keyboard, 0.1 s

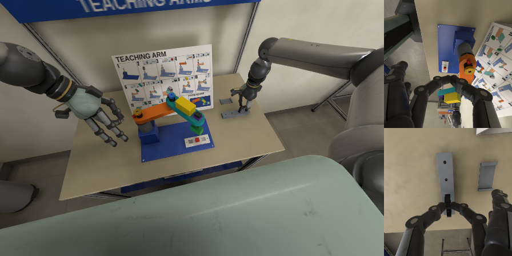R 281 590 492, 0 100 0, -22 0 98, 7, tips 0 -13 145, 23 88 140, 0 12 146, -23 89 139. L -243 376 256, 40 91 9, -23 0 97, 0, tips 0 11 141, 23 -84 142, 0 0 142, -23 -84 142. Base. Camera 1488, 0 86 51, 100 0 0

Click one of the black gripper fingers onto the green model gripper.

R> x7 index 0 -1 1 ring 0 -3 2 L> thumb 0 7 3 index 0 2 0 middle 0 -8 7 ring 0 2 0
